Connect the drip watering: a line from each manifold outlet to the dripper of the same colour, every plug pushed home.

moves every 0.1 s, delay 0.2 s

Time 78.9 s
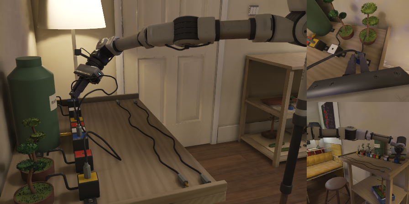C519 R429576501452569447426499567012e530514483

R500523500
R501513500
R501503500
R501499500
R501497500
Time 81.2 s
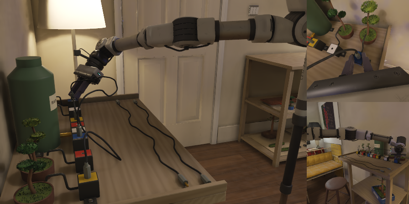C519 R430575501452571448426500567024e530514482

R515475513515492497500
R514475511517491497500
R513475510518491497500
R513475508518491496500e501483485
R513475506518491496500e501484484
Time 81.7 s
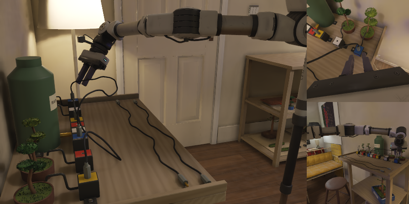C519 R436565507458579455421492561024e530506476

R514475506517491496500
R516477505517491496500
R520479504518491497500
R523483503518491497504
R526488501518491496500
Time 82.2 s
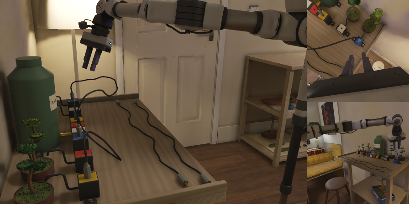C519 R444550511471593479410481540024e531499466

R527495501518491496500
R528503500517491496500e510511462
R526510500517491496500
R522518500518491496500
R517524501518490496500
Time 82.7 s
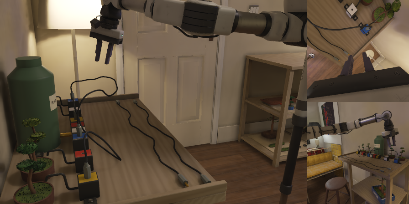C519 R457545512477597506404477517028e535502447

R513527502518491496500
R511528503518491497500
R509529503518491497500e516538480
R508529503518491496500e517537483
R507529503517491496500e518538486
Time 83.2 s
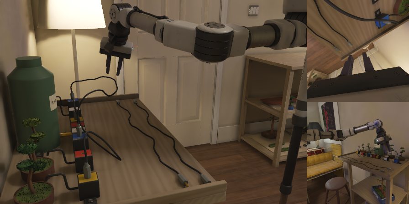C519 R466556513480592533402481494028e542519431

R506529503517491497500e520541488
R504529503518491497500e522542491
R504528503517492497500e522539494
R503524502513493498500
R502518502508495498500
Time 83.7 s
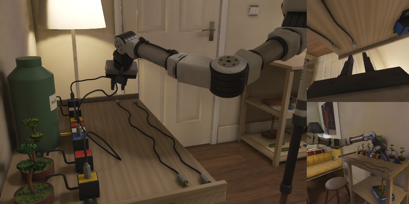C519 R470572515478579557404493473028e552539424

R501510501504498499500
R500504500
hold
R501501500
hold
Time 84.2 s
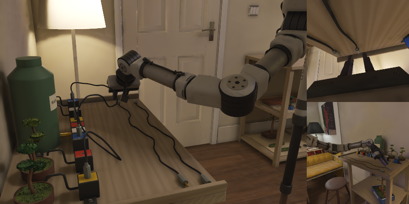C519 R471579515475571566406500466028e558549424

hold
hold
R497505506
R495510512
R495514513500499500500
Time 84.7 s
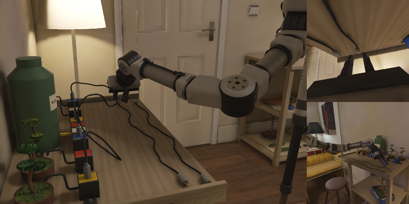C519 R471580515475571566406500466028e558549423

R496514509
R497510504
R499506502
R500503501
hold
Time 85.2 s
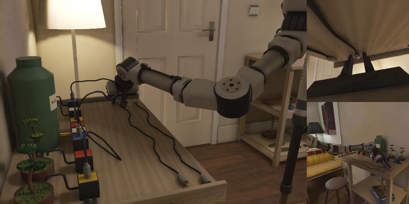C519 R469586520475571566406500465028e556552428

hold
R500502501500500500472
hold
hold
hold
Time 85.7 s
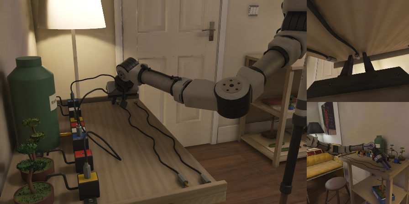C519 R469586520475571566406500465028e556552428

hold
R499502500
hold
hold
hold
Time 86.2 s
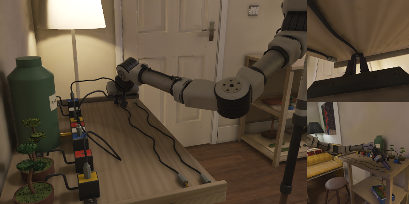C519 R469586520475571566406500465012e556552428

hold
R500490497498502500500
R500477493496503501500e494482493
R499465491492506504500e489471492
R498462489488510506500e486464494
R496462489486512507500e484461498
R495463488485512507500e485461500
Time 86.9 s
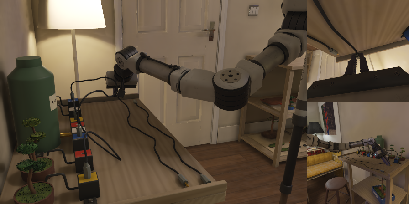C519 R469576517476575562404493471012e554546426

R494464485485511507500e487463501
R493466482485511507500e490465501
R492471477486512506500e494467499
R493476472486512506500
R493483468485511507500
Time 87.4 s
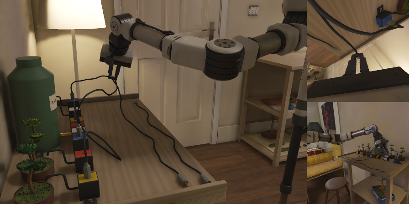C519 R465557509477586545403476496012e547526425

R493488466485511507500
R493494465485511507500
R493496465486512507500e506485491
R493497465486512507500e507483489
R493498465485511507500e507486490
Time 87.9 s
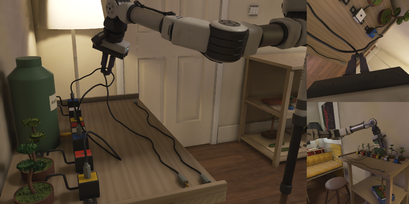C519 R462550492473593526409467524012e547515423

R494499465485511507500e508491490
R494497466485511507500e507489491
R495498465485511507500e508491490
R494497466485511507500e510492489
R494499465486511507500e510492489
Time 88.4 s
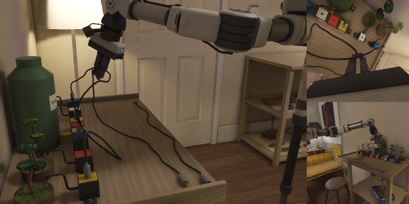C519 R458549474465593508421466551012e551508417

R494499466486512507500e513493487
R495499466485512507500e512494488
R494500466485511507500e513494488
R493504467485511506500
R492508470486511507500
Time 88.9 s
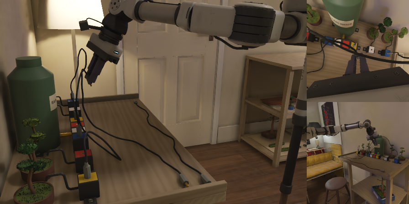C519 R455548458454589494437473573012e557504411

R489516475486511507500
R488524482486512507500
R490530490485512507500e503509497
R493533495486511507500
R496530498489508505500
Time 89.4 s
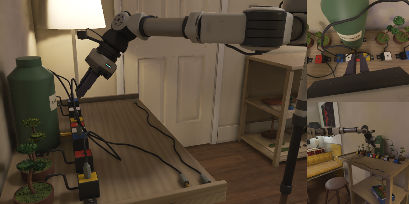C519 R450556443440578482459489590012e562506406

R498524500493505503500
R499515501497503502500
R500507500
hold
hold
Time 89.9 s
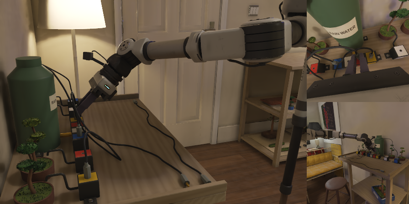C519 R448569442432570478470500595012e563512406

R500500500
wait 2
R500504500
R500509500e499501501
R500510500
R500508500
R500510500
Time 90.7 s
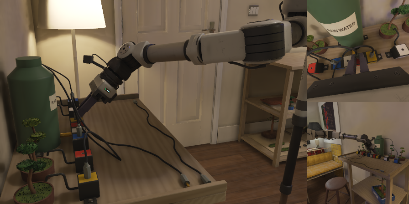C519 R448571442433571478469500595012e563513406

R500513500
R500516500
R500518500
R500522500
R500525500
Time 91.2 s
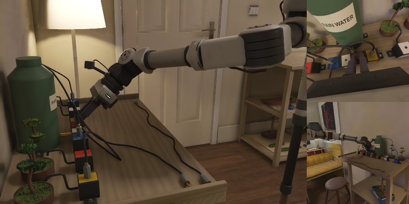C519 R448575442431569478469500595012e563516406

R500526500
R500524500
R500514500e497496502
R500504500
R500500500
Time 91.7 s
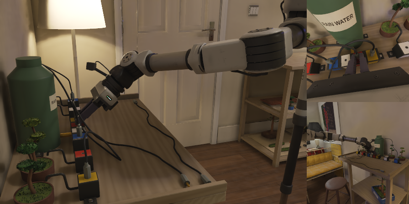C519 R448575442429567478469500595012e563518406

R500498500
hold
hold
R501498500500500500513
hold
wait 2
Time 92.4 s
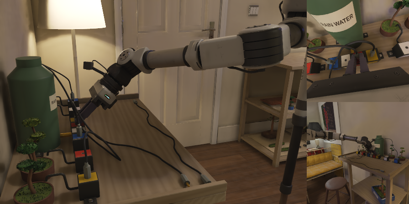C519 R448575442432570478469500595012e562516406

hold
hold
R505496502499500499500
R514486504499501499500
R521477505498504496500
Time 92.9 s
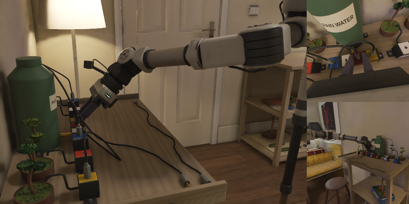C519 R448574442432570479469500595025e563515406

R524475504495508491500
R524474503493511487500e506462497
R524474499492511485500
R524476494492512485500
R525481488492512485500
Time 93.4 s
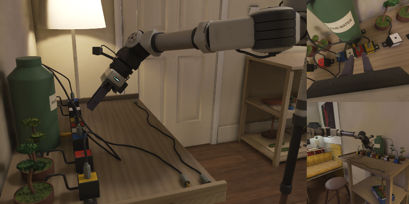C519 R458564444439576480480509597025e567504403

R526487482492512486500
R526492480492512486500e515480495
R527496477492511485500
R526498476492511485500
R525499475492512486500
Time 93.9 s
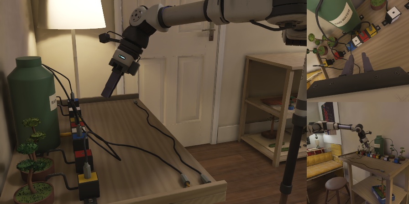C519 R470555438453586479503525597025e573491401

R525500475492512486500
R525500475492512486504e511488498
R525500475492512485500e510487499
R525500474492511485500e509489499
R525500475492511486500e509494498
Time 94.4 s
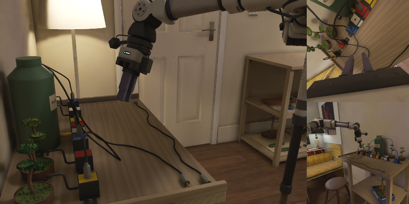C519 R484554426472592474531534589025e580485399

R525500475492512486500e510504494
R525500475492512486500e510505494
R525501474492511486500
R525501474492511486500
R525503475492512485500e509506494
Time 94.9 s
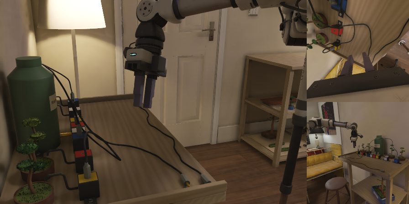C519 R498554411491593464560534572029e585483396

R524508476492512485500e507509494
R522515478492512486500
R520519479491512486500
R518523482492511486500
R515527485492511486500
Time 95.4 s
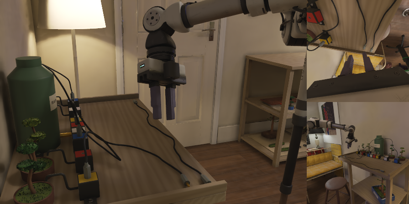C519 R511557398505587451582525552029e590484394

R512530487492512486500
R510531488492512486500e486509503
R508529491493511488500e485509504
R506524493494508491500
R504517496497505494500
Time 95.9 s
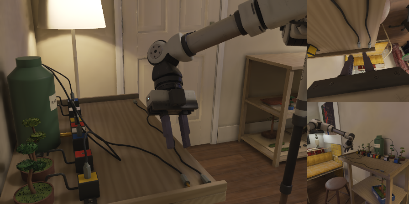C519 R518572390514576436595508530029e586488395

R502509498
hold
R500501500
hold
hold
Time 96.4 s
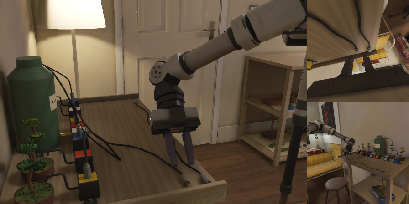C519 R520579388515571431598500522029e582492395

hold
R501505493
R502510487
R503514487499499500500
R502513492
R500510496500500500500
R500507498
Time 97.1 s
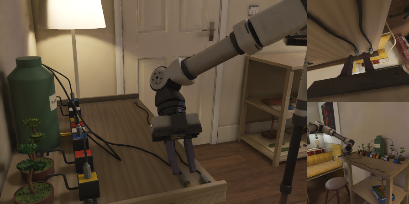C519 R521583384516571431597500523029e583494395

hold
hold
R500502500500500500472
hold
hold
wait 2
